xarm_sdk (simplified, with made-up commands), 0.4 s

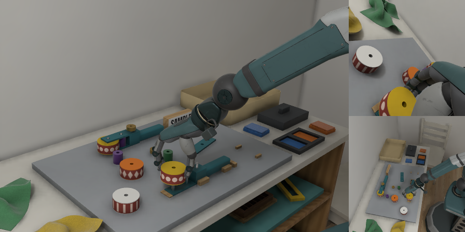R 427 268 901, 0 0 -100, 83 56 0, 50, tips 15 15 124, 21 80 125, 4 80 125. Camera -310 691 1400, 80 -45 -40, -47 -88 4
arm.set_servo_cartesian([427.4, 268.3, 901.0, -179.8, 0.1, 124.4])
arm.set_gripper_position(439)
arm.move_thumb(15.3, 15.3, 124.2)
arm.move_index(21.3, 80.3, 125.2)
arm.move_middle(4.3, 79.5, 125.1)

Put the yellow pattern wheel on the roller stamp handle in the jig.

arm.set_servo_cartesian([427.4, 267.8, 889.6, -179.7, 0.0, 124.4])
arm.set_gripper_position(308)
arm.move_thumb(15.8, 28.3, 122.1)
arm.move_index(20.8, 72.1, 124.4)
arm.move_middle(3.9, 73.8, 124.2)
